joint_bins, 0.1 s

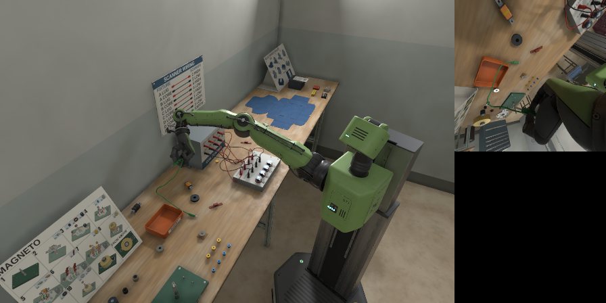R joints -28 111 37 101 -47, 460 -579 274, 88 45 -13, -39 55 -74, 1, tips 18 35 106, 19 56 107, 7 45 63, -10 43 56. Torso joints 562. Base. Camera 921 276 1059, -52 -60 -61, -74 67 -1

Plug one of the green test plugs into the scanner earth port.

132 130 125 130 115 0 128 128 128 128 128 128 128 128 128 128 128 128 128 128 128 128
